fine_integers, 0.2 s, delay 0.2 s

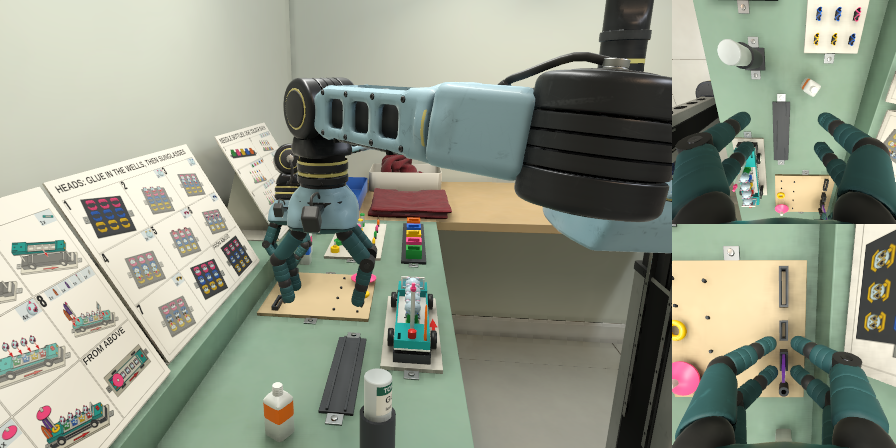R 621 -169 72, -1 23 -97, 100 2 0, 14, tips 18 -15 131, 19 15 131, -19 15 131, -19 -15 131. L 453 258 202, 0 0 -100, 100 2 0, 69, tips 19 43 131, 19 -43 131, -19 -43 131, -19 43 131. Base. Camera 345 814 450, 16 -95 -28, -99 -16 -1
62078,-16904,7230,-20703,-21170,-2436,1381,1848,-1527,13088,1857,1475,13091,-1857,1486,13103,-1857,-1476,13103,45303,25838,20159,21997,22409,-38,6936,1859,4296,13079,1857,-4261,13088,-1857,-4279,13079,-1857,4293,13102,0,0,0

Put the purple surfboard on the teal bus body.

62068,-16922,7230,-20716,-21167,-2440,138,1848,-794,13094,1857,822,13093,-1857,799,13110,-1857,-789,13109,45303,25850,20155,22003,22417,-24,6951,1859,4294,13083,1857,-4241,13090,-1857,-4298,13074,-1857,4323,13102,-1,8,2
